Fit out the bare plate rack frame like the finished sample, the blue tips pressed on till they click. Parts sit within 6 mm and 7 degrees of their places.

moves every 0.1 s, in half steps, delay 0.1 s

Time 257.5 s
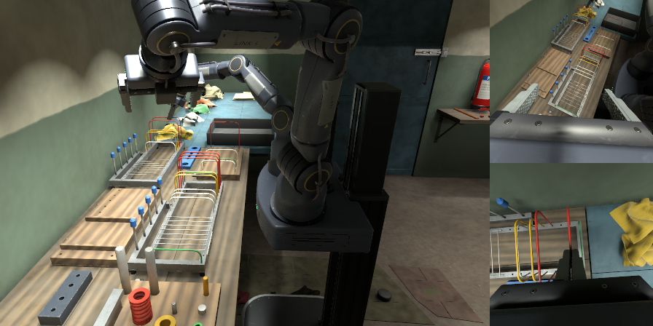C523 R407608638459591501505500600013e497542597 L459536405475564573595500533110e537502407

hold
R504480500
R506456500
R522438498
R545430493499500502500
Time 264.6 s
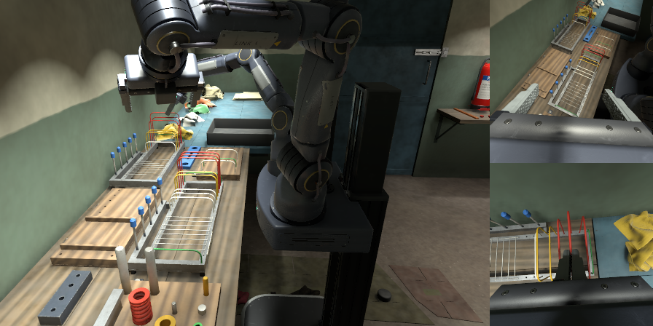C523 R407600630447585502504500600002e506532595 L459536405475564573595500533110e537502407

R500508500
R501508498
R503508499
R503508499
R503510499
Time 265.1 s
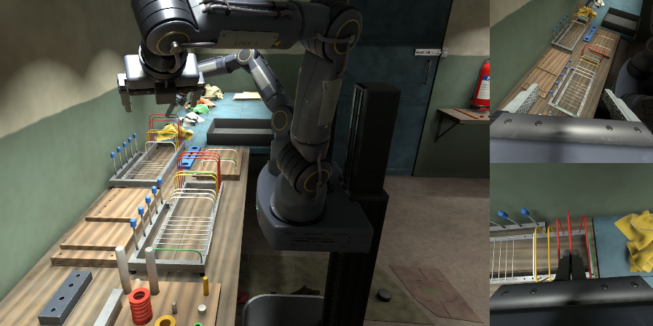C523 R406603630447585503504500600002e506533596 L459536405475564573595500533110e537502407

R502510501
R502508501
R502508501
R502510501
R504510501
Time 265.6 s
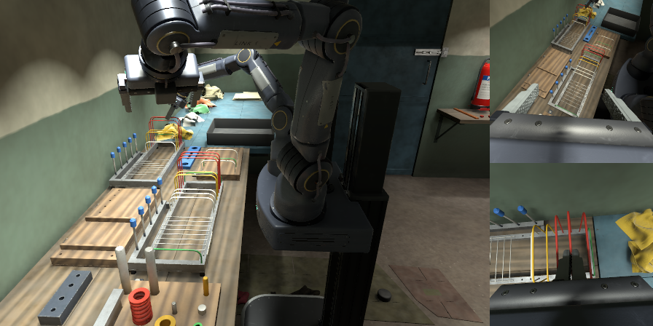C523 R406605630447585503504500600002e505534596 L459536405475564573595500533110e537502407

R504510501
hold
R501500498
hold
hold
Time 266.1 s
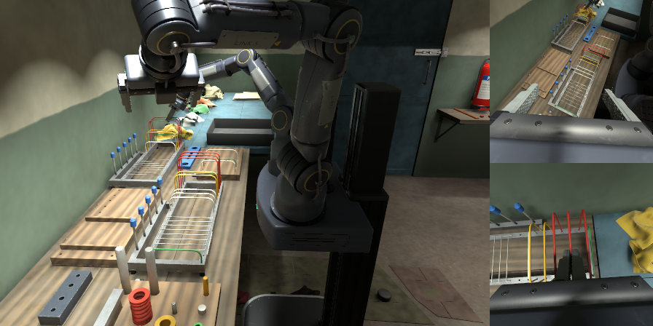C523 R406608631447585503505499600002e505535597 L459536405475564573595500533110e537502407

R503498499500500500510
hold
hold
hold
hold
R503480499
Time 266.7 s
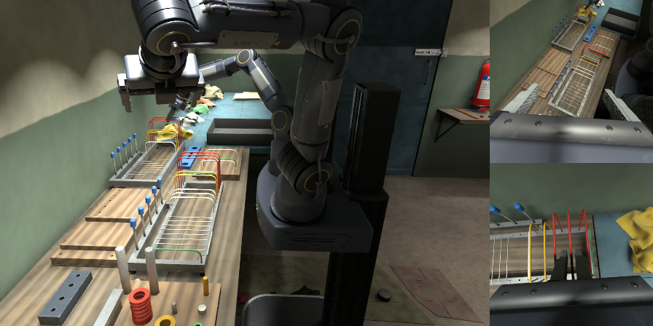C523 R406608631447585503505500600012e505535597 L459536405475564573595500533110e537502407

R505458498
R520444486501500498500
R542448473500500494500
R564470460500500489500
R580496451499500487500
